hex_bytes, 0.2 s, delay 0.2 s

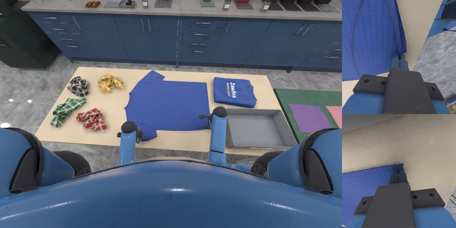R 281 796 313, 0 100 1, -7 1 -100, 5. L -223 796 222, 0 100 0, -7 0 -100, 5. Base. Head 0 62. Camera 811, 0 88 47, 100 0 0

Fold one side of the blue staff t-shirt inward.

7FC7CF7A880D7FF800FFF7FF76A72A8617F9800EEA800800800800800
